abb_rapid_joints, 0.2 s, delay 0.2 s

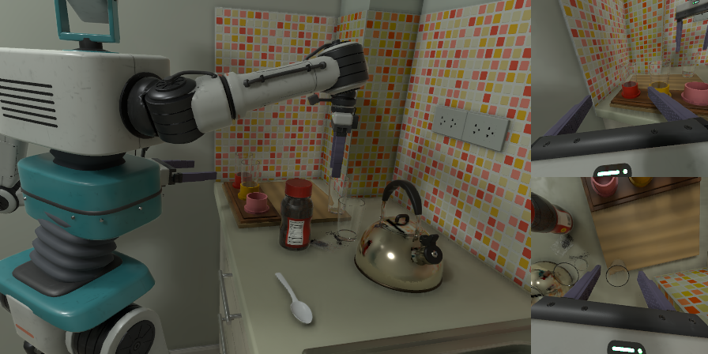R joints 113 45 -119 68 -70 84 -94, 557 -372 149, 0 1 -100, 93 37 0, 84. L joints -6 26 -49 131 134 42 55, 436 26 98, 92 -36 -13, -37 -93 -1, 128. Torso joints 386. Base. Camera -403 -654 437, 84 45 -32, 48 -87 5
T_ROB_R: MoveAbsJ [112.6,45.1,-119.2,68.2,-70.2,84.5,-93.6], vmax, fine, tool0;
T_ROB_R: g_MoveTo 84.3;
T_ROB_L: MoveAbsJ [-5.9,25.9,-49.5,130.7,133.5,42.3,55.4], vmax, fine, tool0;
T_ROB_L: g_MoveTo 128.0;
Set_torso [386.0];
Set_base [0.0,0.0,0.0];

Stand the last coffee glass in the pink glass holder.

T_ROB_R: MoveAbsJ [111.9,45.2,-119.1,65.2,-70.6,84.9,-96.3], vmax, fine, tool0;
Set_base [-0.2,0.0,0.0];
